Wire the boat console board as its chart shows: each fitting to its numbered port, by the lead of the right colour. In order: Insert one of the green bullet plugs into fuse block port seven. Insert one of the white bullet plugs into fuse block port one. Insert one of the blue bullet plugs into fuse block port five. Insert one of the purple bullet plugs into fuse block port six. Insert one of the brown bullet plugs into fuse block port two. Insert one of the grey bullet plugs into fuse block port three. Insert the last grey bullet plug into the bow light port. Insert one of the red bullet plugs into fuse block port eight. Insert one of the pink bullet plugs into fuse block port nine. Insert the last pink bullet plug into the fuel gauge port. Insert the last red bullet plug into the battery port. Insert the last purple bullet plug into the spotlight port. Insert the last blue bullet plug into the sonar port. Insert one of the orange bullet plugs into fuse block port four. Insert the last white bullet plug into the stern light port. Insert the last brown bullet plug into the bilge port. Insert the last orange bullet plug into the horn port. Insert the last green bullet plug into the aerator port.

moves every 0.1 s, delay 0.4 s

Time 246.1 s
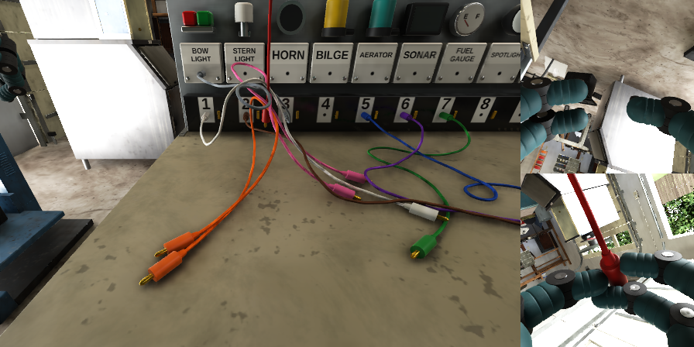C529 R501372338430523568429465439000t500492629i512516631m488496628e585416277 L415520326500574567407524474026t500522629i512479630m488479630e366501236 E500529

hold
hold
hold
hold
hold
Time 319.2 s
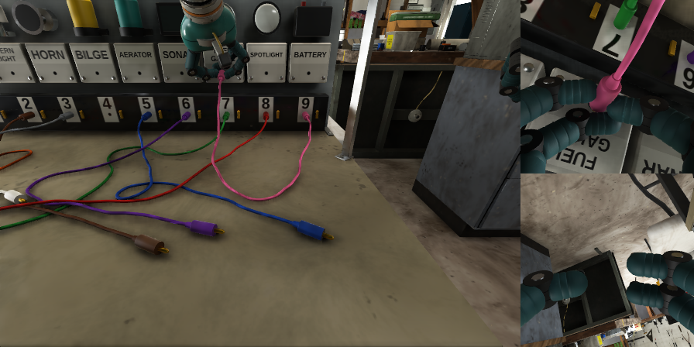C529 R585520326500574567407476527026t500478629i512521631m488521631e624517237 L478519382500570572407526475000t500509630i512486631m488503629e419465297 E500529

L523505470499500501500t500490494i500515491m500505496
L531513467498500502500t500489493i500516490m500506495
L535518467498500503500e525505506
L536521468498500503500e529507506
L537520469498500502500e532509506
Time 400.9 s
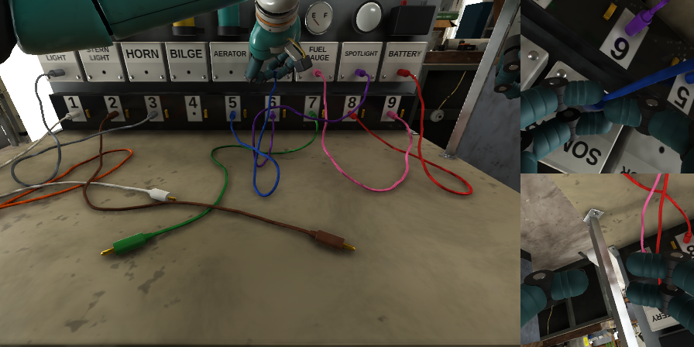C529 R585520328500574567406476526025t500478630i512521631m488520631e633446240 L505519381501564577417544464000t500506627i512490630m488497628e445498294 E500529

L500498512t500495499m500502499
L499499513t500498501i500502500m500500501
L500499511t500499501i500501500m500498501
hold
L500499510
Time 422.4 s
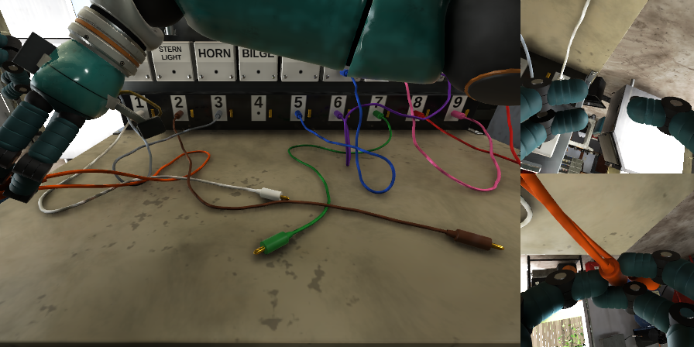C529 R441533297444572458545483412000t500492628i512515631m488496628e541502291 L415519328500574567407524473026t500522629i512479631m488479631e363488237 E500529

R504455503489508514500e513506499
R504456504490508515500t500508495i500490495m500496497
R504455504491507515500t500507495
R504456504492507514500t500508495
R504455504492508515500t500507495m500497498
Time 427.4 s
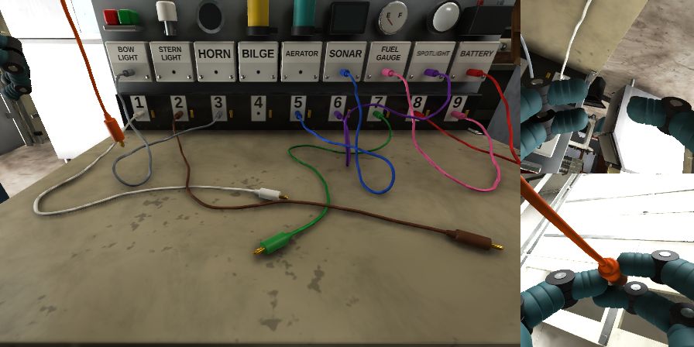C529 R451372309425456549463467413000t500492629i512514632m488497629e526464294 L415519328500574567407524473026t500522629i512479631m488479631e363488237 E500529

hold
R512501499
R523502499
R529502499
R529502498501500500500
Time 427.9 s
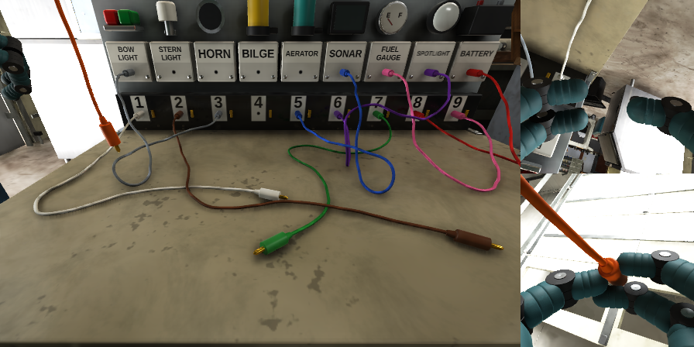C529 R451372309425456549463467413000t500492629i512514632m488497629e526464294 L415519328500574567407524473026t500522629i512479631m488479631e363488237 E500529

R528503498
R528503498
R531503499
R537502498e522506505
R545504498e527507505
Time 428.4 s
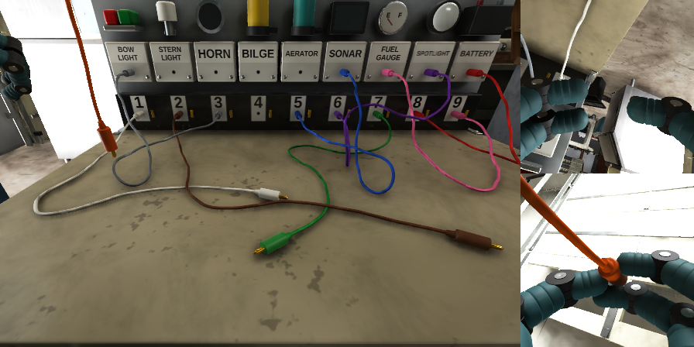C529 R462373308425455548463468413000t500492629i512514632m488497629e534466297 L415519328500574567407524473026t500522629i512479631m488479631e363488237 E500529

R552504497e533507504
R556505497t500509493i500489494m500495496e537507503
R556504496t500511492i500488493m500494495e538507501
R556505497t500512491i500486492m500493495e537508500
R556504496t500514490i500485492m500492494
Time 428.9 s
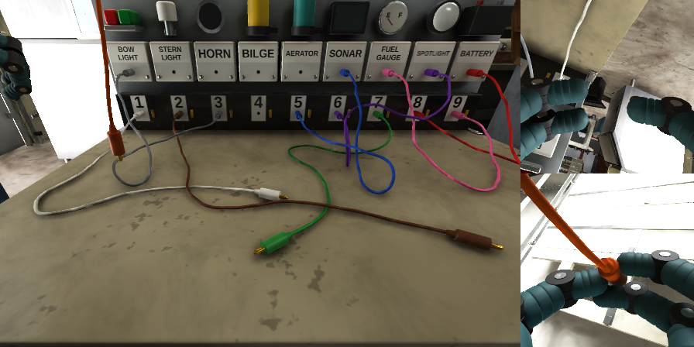C529 R478375307425455548463468413000t500492629i512514632m488497629e546469300 L415519328500574567407524473026t500522629i512479631m488479631e363488237 E500529

R556506497t500515488i500483490m500491493
R556504496t500516488m500490493e534508494
R555505497e531509493
R555505497m500491493e530509492
R556505497e529508491
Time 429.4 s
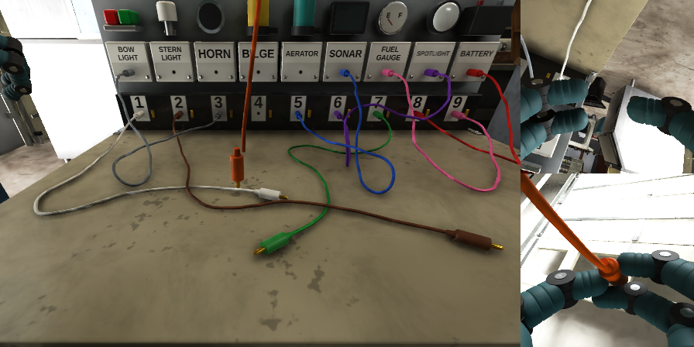C529 R508377305425455548463468413000t500492629i512514632m488496628e566474300 L415520328500574567407524473026t500522629i512479631m488479631e363488237 E500529

R555505496
R555505497
R555505497e523505490
R555505497501500501500e520503490
R553505497e520501490
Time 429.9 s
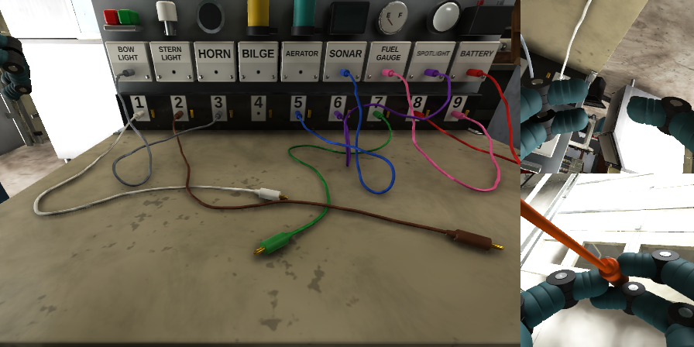C529 R542381303425456549463468413000t500492629i512514631m488495628e584478296 L415519328500574567407524473026t500522629i512479631m488479631e363488237 E500529

R548505497t500514489i500484491m500493494e519499490
R540504497t500513491i500485492m500494495e516497491
R533503498m500493495e513497492
R529503499t500510493i500487494m500496497e512497493
R528502499t500507495i500490495m500498498e511496493
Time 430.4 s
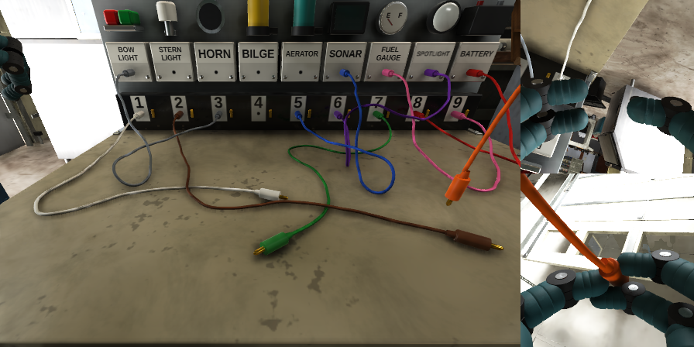C529 R571383302425455548463468413000t500492629i512514632m488495628e597480290 L415520328500574567407524473026t500522629i512479631m488479631e363488237 E500529

R527503499t500507496m500498499
R527502498
R524504499t500507495m500497498
R508508504499501498500
R490515511497501496500
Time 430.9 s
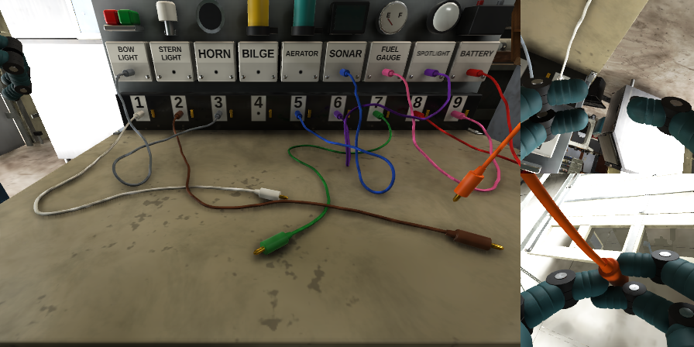C529 R589385300425455548463468413000t500492629i512514632m488496628e604479286 L415520328500574567407524473026t500522629i512479631m488479631e363488237 E500529

R476521517495502493500
R469527520493503490500
R467531522492503489500e493516502
R466533523492503488500
R466536522491503487500
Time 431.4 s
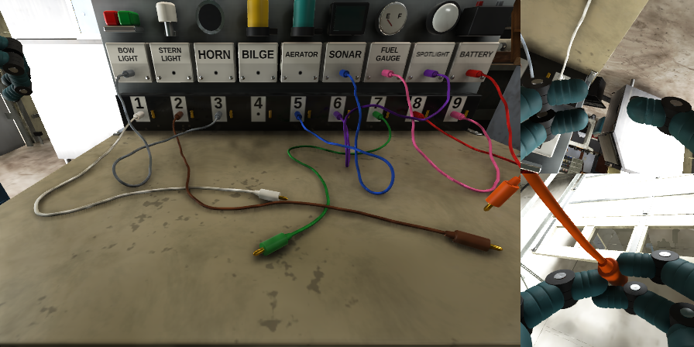C529 R597390302424458550461468414000t500492629i512514632m488496629e607480283 L415520328499574567407524473026t500522629i512479631m488479631e363488237 E500529

R467537520491503487500
R470537519490503487500t500508494
R471538518488503486500t500508495e499509497
R473538516488504486500e508507492
R474539515488504485500t500510493i500488494m500495496e515505487
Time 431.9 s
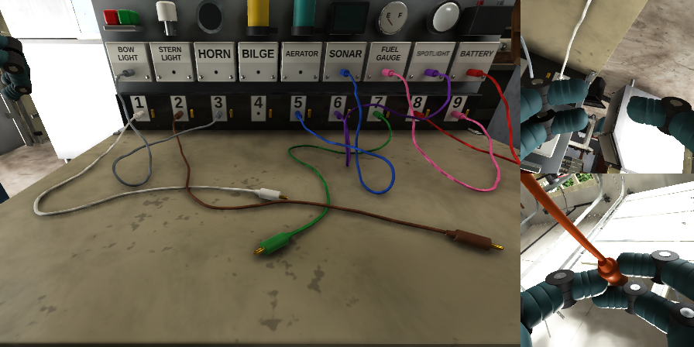C529 R579407314421482559449465421000t500492629i512514632m488496629e604489283 L415519328499574567407524473026t500522629i512479631m488479631e363488237 E500529

R476541514488504485500t500512492i500487493m500494495e513502489
R476539513488504486500t500513490i500486492m500493494e505500495
R475541514487504486500t500513491m500493495e503499498
R475541514487504486500t500509494i500489494m500496497e511492494
R476541514487504487500t500507496i500491496m500498499e509490497
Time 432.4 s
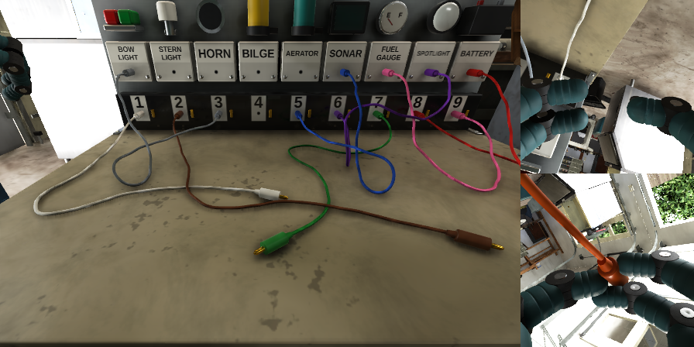C529 R565427323424512564437464431000t500492629i512514632m488496629e607494280 L415520328500574567407524473026t500522629i512479631m488479631e363488237 E500529

R476540514487504487500t500509495i500489495m500496498
R474540515487504487500t500511493i500488494m500495497
R472540516488505489500t500512491i500486492m500493495e495487508
R472541516491508492500t500514490i500485492m500492494e494493507
R472541515494511495500t500515488i500483490m500491493
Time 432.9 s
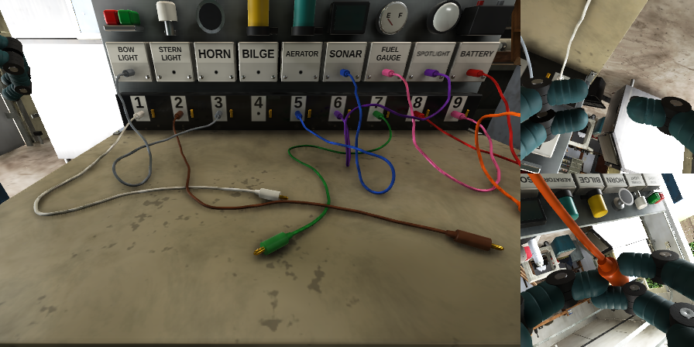C529 R551452331438549562422469446000t500492629i512514632m488496628e611492277 L415519328499574567407524473026t500522629i512479631m488479631e363488237 E500529

R470541516496513497500t500516488m500491493
R470540517497514498500
R469540517498514499500i500482490
R469539517498514499500
R469539518498515499500
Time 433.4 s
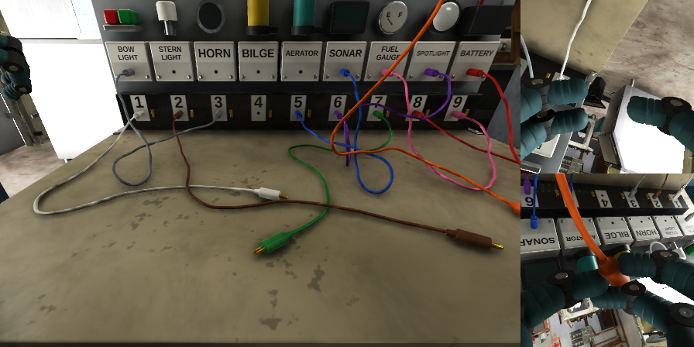C529 R537475339456570557411475463000t500492629i512514632m488495628e606490282 L415519328499574567407524473026t500522629i512479631m488479631e363488237 E500529

R469539518498515499500
R469540517498514499500
R470540518498514499500
R471540519498514500500
R473540520498513500500
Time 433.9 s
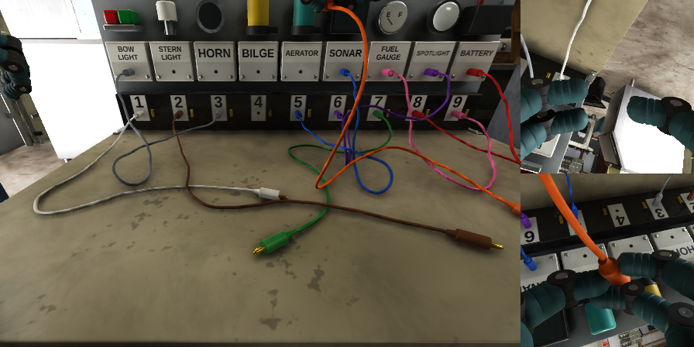C529 R522495348473573562404476486000t500493629i512514632m488495628e591497288 L415519328499574567407524473026t500522629i512479631m488479631e363487237 E500529

R477540521498512500500
R482539523498510500500e465513497
R489537525499507500500e472512495
R495535526500505500500
R499529527500503500500
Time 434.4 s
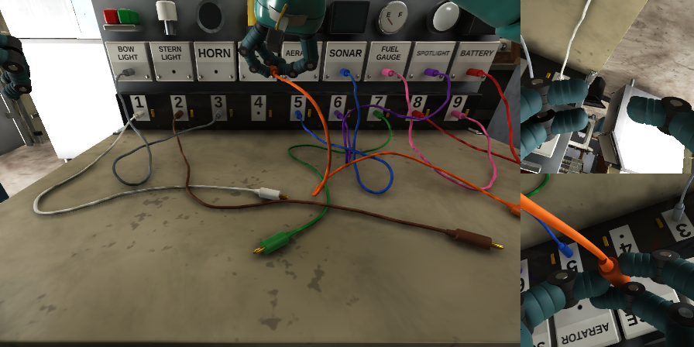C529 R505519359492576564404477516000t500493629i512514632m488495628e571503292 L415519328499574567407524473026t500522629i512479631m488479631e363487237 E500529

R500523527500502501500
R501514525
R501507520
R501503511
R501501504500500500500t500514489i500483490m500493494
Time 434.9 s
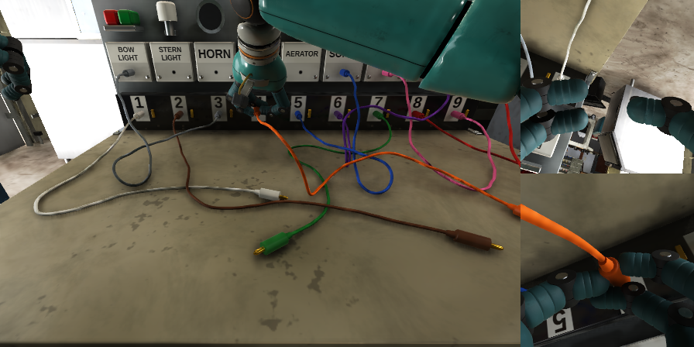C529 R499536371501577563407478528000t500493629i512514632m488495628e557507291 L415519328499574567407524473026t500522629i512479631m488479631e363488237 E500529

Rt500511492i500486493m500495496
Rt500507495i500489495m500498498
Rt500506496i500490495m500499499
Rt500507495m500498498
hold
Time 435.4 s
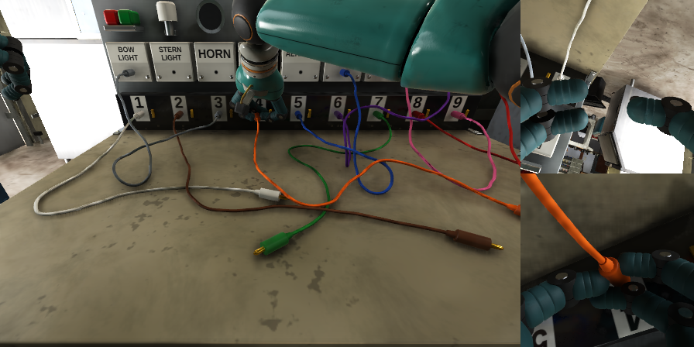C529 R500542381501577563407477529000t500493629i512514632m488495628e552504292 L415519328499574567407524473026t500522629i512479631m488479631e363488237 E500529

R500501500497501500500
R501501502492502500500m500497498
R500500502491502500500
R499500502
R500500502498501500500
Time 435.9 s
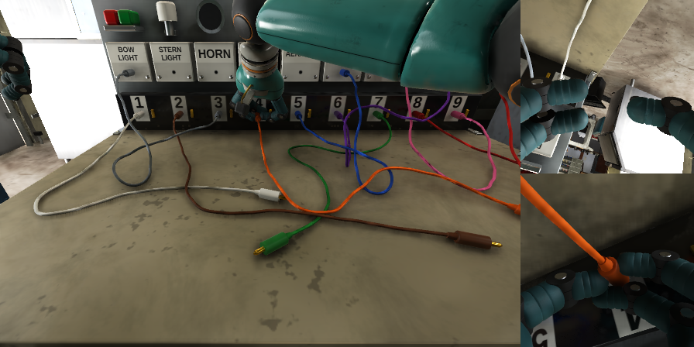C529 R500542381501577563407477529000t500492629i512514632m488496628e552504292 L415519328500574567407524473026t500522629i512479631m488479631e363488237 E500529

R500500504
R500500505
R500500505
R500499505
R500500505t500509494i500489494m500496497
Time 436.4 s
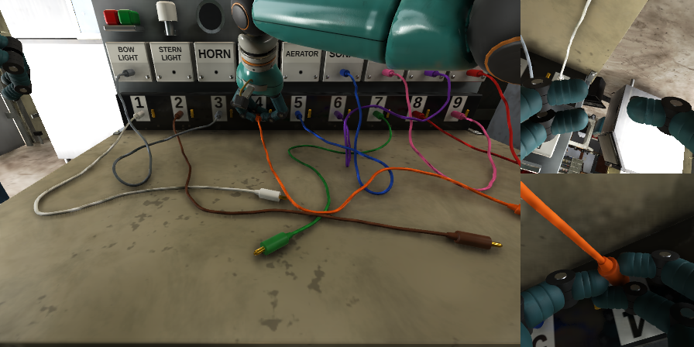C529 R500543382503583555408481534000t500492629i512514632m488496628e547499294 L415520328499574567407524473026t500522629i512479631m488479631e363488237 E500529

R500500505t500511493i500488494m500495497
Rt500513492i500486493m500494496
Rt500514490i500485492m500493495
Rt500516489i500484491m500491494
Rt500516488i500483490m500491493
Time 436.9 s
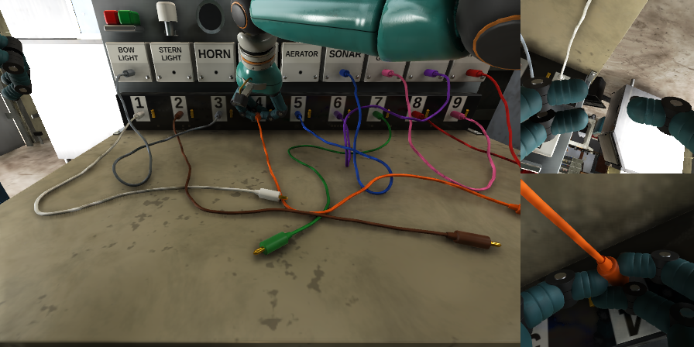C529 R500542384503584555408481535000t500492629i512514631m488496628e544497294 L415519328499574567407524473026t500522629i512479631m488479631e363488237 E500529

R501500503
R501499505
R500499504t500508495i500491496m500496497
R500500502501500500500t500500501i500500501m500500501
R500501500t500498500i500501500m500502500
R501501500t500497500i500503500m500503500
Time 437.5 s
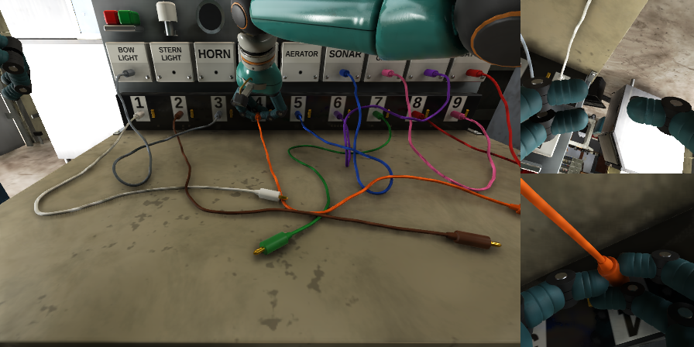C529 R500542385503584555408481534000t500492629i512514631m488495627e544497294 L415519328500574567407524473026t500522629i512479631m488479631e363488237 E500529

R501501498503501501500t500496499i500504499m500504499
R500501496508503504500t500495500i500506499m500511501
R499501494511505506500t500495501i500504499m500516502
R499501493513505507500i500500499m500514503
R498501493513505507500t500506501i500495500m500500503
